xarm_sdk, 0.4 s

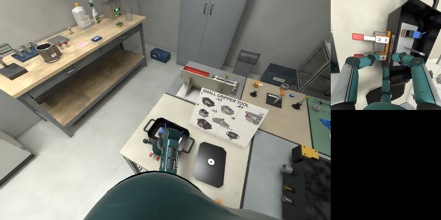R 435 -69 112, 35 -12 -93, 42 -87 27, 35, tips 0 -26 152, 22 13 153, -22 13 152. Base. Head -12 52. Camera 104 -15 913, 60 -13 -79, -21 -98 0
arm.set_servo_cartesian([434.7, -68.9, 112.5, 163.9, -14.6, 29.9])
arm.set_gripper_position(200)
arm.move_thumb(0.0, -25.7, 152.2)
arm.move_index(22.2, 12.8, 152.6)
arm.move_middle(-22.4, 12.9, 152.4)
base.move(0.0, 0.0, 0.0)
head.move(-12.0, 52.0)

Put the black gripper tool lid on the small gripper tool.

arm.set_servo_cartesian([440.0, -105.3, 138.9, 151.0, -21.8, 44.1])
arm.set_gripper_position(243)
arm.move_thumb(0.0, -31.7, 152.2)
arm.move_index(27.7, 15.8, 152.6)
arm.move_middle(-27.4, 15.4, 152.4)
head.move(-12.2, 52.1)
